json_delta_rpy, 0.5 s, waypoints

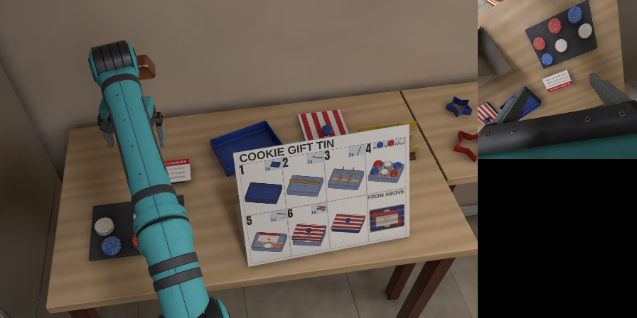R 634 218 268, 0 0 -100, 0 100 0, 110. Base. Camera -118 -65 1088, 65 4 -76, 2 -100 -3

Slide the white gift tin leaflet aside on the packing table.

{"arm": {"position": {"x": 12.5, "y": -169.2, "z": 14.4}, "rotation": {"roll": -18.2, "pitch": -1.5, "yaw": -26.6}, "grip": 0.37}, "base": {"forward": 0.1, "left": 0.0, "turn_left": 0.0}}
